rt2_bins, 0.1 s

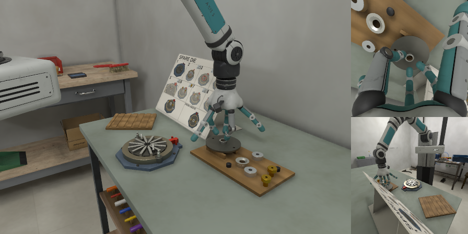R 607 -245 68, 0 0 -100, 67 74 0, 34, tips 0 -25 146, 111 -36 131, 15 20 147, -15 20 147, -112 -36 131. Base. Camera -108 -552 433, 76 53 -37, 56 -83 -3

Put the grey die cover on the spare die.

0 128 128 125 128 128 128 200 128 128 128 128 128 128 128 128 128 128 128 128 128 128 128 128 128 128
